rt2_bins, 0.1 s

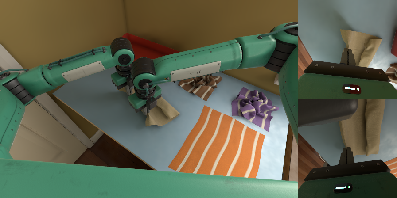R 428 39 71, 0 -1 -100, 67 -75 1, 2. L 525 122 70, 0 0 -100, 67 -75 0, 2. Base. Head 4 54. Camera 128 6 573, 58 4 -81, 7 -100 0

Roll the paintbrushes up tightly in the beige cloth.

0 131 124 133 128 128 128 248 132 125 133 128 128 128 248 128 128 128 128 128
